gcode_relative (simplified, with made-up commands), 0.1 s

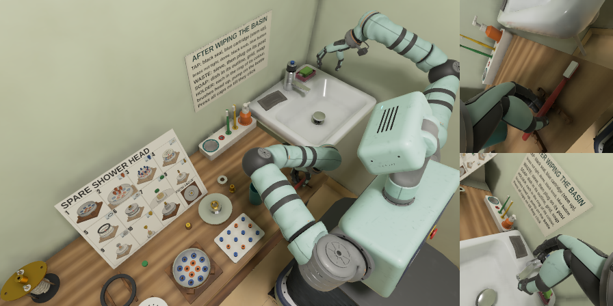R 521 -382 313, 0 0 -100, 94 34 0, 52, tips 12 7 105, 17 71 106, 3 71 105. L 350 -67 20, -24 24 -94, -97 0 24, 17, tips 13 -24 104, 20 -54 105, 5 -54 105. Base. Camera 112 494 968, 46 -39 -80, -69 -73 -4

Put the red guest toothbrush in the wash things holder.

T2 G91 G1 X0.0 Y0.0 Z0.0 A0.0 B0.0 C0.0 S15.6
T2 M100 (thumb) 0.0 -2.7 0.0
T2 M100 (index) 0.0 2.1 0.5
T2 M100 (middle) 0.0 2.1 0.6
